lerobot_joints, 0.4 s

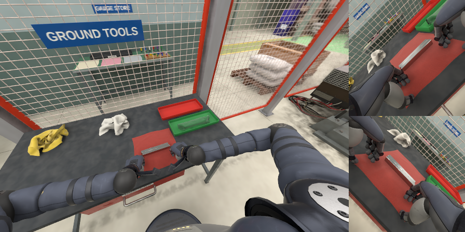R joints 56 47 -98 127 13 -66 78, 406 -106 865, 2 1 -100, 95 33 2, 31, tips 15 24 124, 21 70 125, 4 70 125, -13 70 121, -27 72 109. L joints 51 38 -96 127 10 -85 90, 391 80 865, 2 0 -100, -100 9 -2, 30, tips 15 -24 124, 21 -70 125, 4 -70 126, -13 -70 122, -27 -72 109. Torso joints 765. Base. Head -15 45. Camera 128 -21 1479, 68 -18 -71, -26 -97 0
{"right_j1.pos": 56.0, "right_j2.pos": 47.5, "right_j3.pos": -97.8, "right_j4.pos": 126.6, "right_j5.pos": 13.2, "right_j6.pos": -66.3, "right_j7.pos": 77.6, "right_grip.pos": 32, "right_thumb_x.pos": 14.9, "right_thumb_y.pos": 24.0, "right_thumb_z.pos": 124.0, "right_index_x.pos": 21.2, "right_index_y.pos": 69.7, "right_index_z.pos": 125.1, "right_middle_x.pos": 4.2, "right_middle_y.pos": 69.9, "right_middle_z.pos": 125.1, "right_ring_x.pos": -12.9, "right_ring_y.pos": 70.2, "right_ring_z.pos": 121.3, "right_little_x.pos": -27.2, "right_little_y.pos": 72.4, "right_little_z.pos": 109.4, "left_j1.pos": 51.4, "left_j2.pos": 38.1, "left_j3.pos": -95.6, "left_j4.pos": 126.9, "left_j5.pos": 9.8, "left_j6.pos": -84.9, "left_j7.pos": 90.3, "left_grip.pos": 32, "left_thumb_x.pos": 14.6, "left_thumb_y.pos": -24.2, "left_thumb_z.pos": 124.2, "left_index_x.pos": 21.1, "left_index_y.pos": -69.8, "left_index_z.pos": 125.0, "left_middle_x.pos": 3.9, "left_middle_y.pos": -69.6, "left_middle_z.pos": 125.6, "left_ring_x.pos": -12.6, "left_ring_y.pos": -69.8, "left_ring_z.pos": 121.8, "left_little_x.pos": -27.4, "left_little_y.pos": -72.1, "left_little_z.pos": 108.9, "t1.pos": 764.6, "forward.pos": 0.0, "left.pos": 0.0, "turn_left.pos": 0.0, "pan.pos": -14.9, "tilt.pos": 45.0}

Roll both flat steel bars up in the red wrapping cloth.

{"right_j1.pos": 56.2, "right_j2.pos": 46.8, "right_j3.pos": -97.5, "right_j4.pos": 125.4, "right_j5.pos": 13.8, "right_j6.pos": -65.9, "right_j7.pos": 77.2, "right_grip.pos": 20, "right_thumb_x.pos": 14.9, "right_thumb_y.pos": 29.2, "right_thumb_z.pos": 124.0, "right_index_x.pos": 21.2, "right_index_y.pos": 62.9, "right_index_z.pos": 125.1, "right_middle_x.pos": 4.3, "right_middle_y.pos": 61.3, "right_middle_z.pos": 125.1, "right_ring_x.pos": -12.9, "right_ring_y.pos": 61.9, "right_ring_z.pos": 121.3, "right_little_x.pos": -27.2, "right_little_y.pos": 64.1, "right_little_z.pos": 109.4, "left_j1.pos": 51.6, "left_j2.pos": 38.0, "left_j3.pos": -95.3, "left_j4.pos": 125.8, "left_j5.pos": 10.2, "left_j6.pos": -83.9, "left_j7.pos": 89.8, "left_grip.pos": 19, "left_thumb_x.pos": 15.4, "left_thumb_y.pos": -29.9, "left_thumb_z.pos": 124.2, "left_index_x.pos": 21.1, "left_index_y.pos": -62.5, "left_index_z.pos": 125.0, "left_middle_x.pos": 3.9, "left_middle_y.pos": -60.2, "left_middle_z.pos": 125.3, "left_ring_x.pos": -12.6, "left_ring_y.pos": -59.6, "left_ring_z.pos": 121.8, "left_little_x.pos": -27.5, "left_little_y.pos": -63.5, "left_little_z.pos": 108.9, "t1.pos": 764.3, "forward.pos": 0.0, "left.pos": 0.0, "turn_left.pos": 0.0, "pan.pos": -14.8, "tilt.pos": 45.1}
